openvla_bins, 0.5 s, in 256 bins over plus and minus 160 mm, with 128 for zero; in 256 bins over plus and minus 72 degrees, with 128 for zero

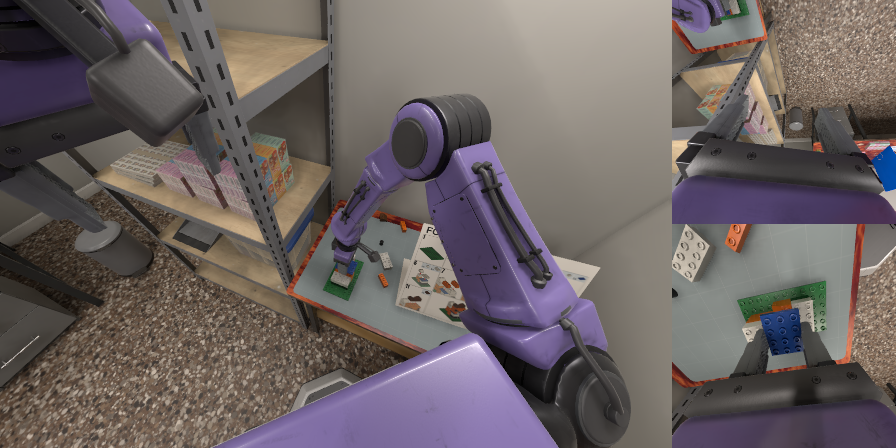R 34 132 745, 0 63 78, -42 71 -57, 47. L -168 -38 205, -22 45 87, -69 56 -47, 94. Base. Camera 756, 0 -63 -78

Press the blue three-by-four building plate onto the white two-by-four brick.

123 142 136 128 128 127 100 128 128 128 128 128 128 255 128 128 128
